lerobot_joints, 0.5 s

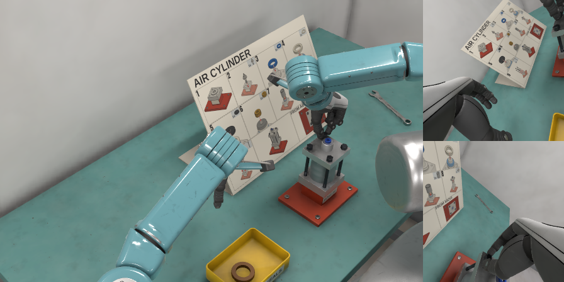R joints 145 6 -119 79 113 -109 145, 546 -121 170, 0 0 -100, 4 -100 0, 2, tips 14 35 124, 16 57 125, 6 45 63. L joints 117 54 -72 120 80 -86 50, 525 190 172, 0 0 -100, -96 28 0, 57, tips 15 -10 124, 21 -83 126, 4 -83 125. Torso joints 149. Base. Camera -159 616 1005, 64 -40 -66, -52 -85 0
{"right_j1.pos": 145.3, "right_j2.pos": 5.5, "right_j3.pos": -119.1, "right_j4.pos": 79.3, "right_j5.pos": 113.1, "right_j6.pos": -109.0, "right_j7.pos": 145.1, "right_grip.pos": 2, "right_thumb_x.pos": 14.4, "right_thumb_y.pos": 34.5, "right_thumb_z.pos": 123.7, "right_index_x.pos": 16.0, "right_index_y.pos": 57.5, "right_index_z.pos": 124.6, "right_middle_x.pos": 6.1, "right_middle_y.pos": 45.1, "right_middle_z.pos": 62.7, "left_j1.pos": 116.7, "left_j2.pos": 54.1, "left_j3.pos": -72.3, "left_j4.pos": 120.4, "left_j5.pos": 79.6, "left_j6.pos": -85.7, "left_j7.pos": 50.1, "left_grip.pos": 60, "left_thumb_x.pos": 15.2, "left_thumb_y.pos": -10.3, "left_thumb_z.pos": 124.4, "left_index_x.pos": 21.5, "left_index_y.pos": -82.8, "left_index_z.pos": 125.5, "left_middle_x.pos": 4.1, "left_middle_y.pos": -82.8, "left_middle_z.pos": 125.2, "t1.pos": 149.0, "forward.pos": 0.0, "left.pos": 0.0, "turn_left.pos": 0.0}

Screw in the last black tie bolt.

{"right_j1.pos": 143.7, "right_j2.pos": -1.5, "right_j3.pos": -128.1, "right_j4.pos": 63.4, "right_j5.pos": 128.5, "right_j6.pos": -114.5, "right_j7.pos": 158.9, "right_grip.pos": 2, "right_thumb_x.pos": 14.3, "right_thumb_y.pos": 33.8, "right_thumb_z.pos": 123.7, "right_index_x.pos": 15.2, "right_index_y.pos": 58.5, "right_index_z.pos": 124.8, "right_middle_x.pos": 6.0, "right_middle_y.pos": 44.6, "right_middle_z.pos": 63.1, "left_j1.pos": 116.4, "left_j2.pos": 54.2, "left_j3.pos": -72.4, "left_j4.pos": 120.4, "left_j5.pos": 79.5, "left_j6.pos": -85.5, "left_j7.pos": 50.1, "left_grip.pos": 61, "left_thumb_x.pos": 15.3, "left_thumb_y.pos": -10.2, "left_thumb_z.pos": 124.4, "left_index_x.pos": 21.4, "left_index_y.pos": -83.0, "left_index_z.pos": 125.5, "left_middle_x.pos": 4.1, "left_middle_y.pos": -82.9, "left_middle_z.pos": 125.2, "t1.pos": 150.4, "forward.pos": 0.1, "left.pos": 0.0, "turn_left.pos": 0.0}
